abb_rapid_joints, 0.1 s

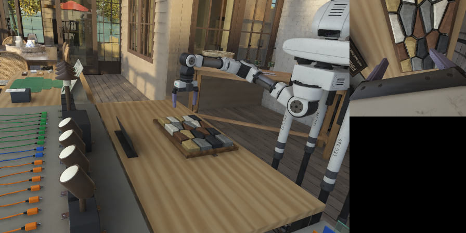R joints 79 107 -86 84 106 -97 92, 694 -323 193, -3 -1 -100, -100 -9 3, 110. Torso joints 582. Base. Camera 1261 737 564, -41 -84 -35, -91 41 8
MoveAbsJ [78.8,107.1,-85.8,84.2,106.4,-97.3,91.5], vmax, fine, tool0;
g_MoveTo 110.0;
Set_torso [582.4];
Set_base [0.0,0.0,0.0];

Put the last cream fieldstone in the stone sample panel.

MoveAbsJ [81.6,109.7,-81.1,89.5,109.9,-98.9,95.8], vmax, fine, tool0;
Set_torso [583.5];
Set_base [0.0,-0.2,0.0];
